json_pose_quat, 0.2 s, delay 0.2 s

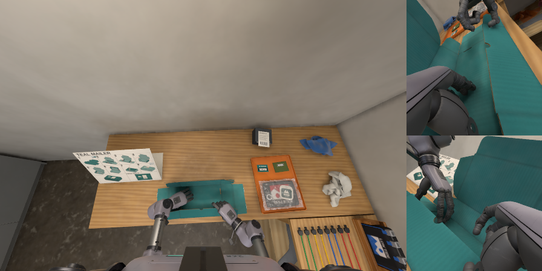R 107 -78 850, 26 46 -85, 74 47 48, 27, tips 17 18 108, 24 76 110, 5 44 74, -11 40 66, -27 38 60. L 141 129 813, 2 -4 -100, -38 93 -5, 96, tips 15 15 121, 26 -105 124, 5 -109 125, -16 -106 122, -40 -102 103. Base. Head 0 69. Camera 216 0 1793, 36 0 -93, 0 -100 0
{"right": {"position": [0.107, -0.078, 0.850], "rotation": [0.012, 0.435, 0.858, 0.274], "gripper": 0.027, "thumb": [0.017, 0.018, 0.108], "index": [0.024, 0.076, 0.110], "middle": [0.005, 0.044, 0.074], "ring": [-0.011, 0.040, 0.066], "little": [-0.027, 0.038, 0.060]}, "left": {"position": [0.141, 0.129, 0.813], "rotation": [0.006, -0.192, 0.981, -0.023], "gripper": 0.096, "thumb": [0.015, 0.015, 0.121], "index": [0.026, -0.105, 0.124], "middle": [0.005, -0.109, 0.125], "ring": [-0.016, -0.106, 0.122], "little": [-0.040, -0.102, 0.103]}, "base": [0.000, 0.000, 0.000], "head": [0.000, 1.200]}

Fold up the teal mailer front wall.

{"right": {"position": [0.050, -0.079, 0.878], "rotation": [0.000, 0.406, 0.874, 0.268], "gripper": 0.030, "thumb": [0.012, 0.014, 0.108], "index": [0.024, 0.077, 0.110]}, "left": {"position": [0.138, 0.131, 0.806], "rotation": [0.003, -0.188, 0.982, -0.021], "thumb": [0.014, 0.016, 0.121], "middle": [0.005, -0.104, 0.126]}, "head": [-0.001, 1.200]}
